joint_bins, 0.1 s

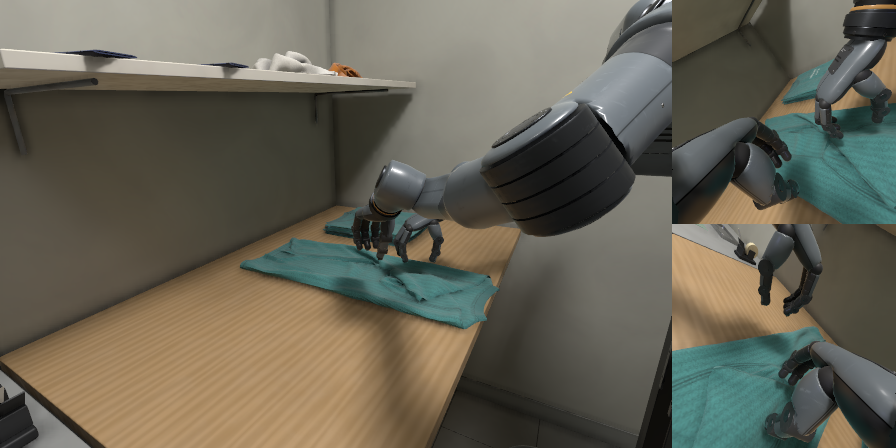R joints 6 26 -51 114 -1 -64 35, 456 -13 881, 3 2 -100, 90 43 4, 52, tips 17 13 123, 27 81 124, 6 81 124, -16 81 121. L joints 27 66 -60 121 30 -33 35, 513 117 940, 12 -11 -99, -74 65 -17, 27, tips 17 -25 124, 25 -68 124, 6 -69 125, -15 -69 121. Torso joints 758. Base. Camera 185 833 1251, 49 -82 -31, -86 -51 -3

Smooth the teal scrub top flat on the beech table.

126 123 126 122 121 128 134 137 128 128 128 128 128 128 128 128 128 128 128 128 128 128 128 128 128 128 128 72 128 128 128 128 128 128 128 128 128 128 128 128 128 128 128 128
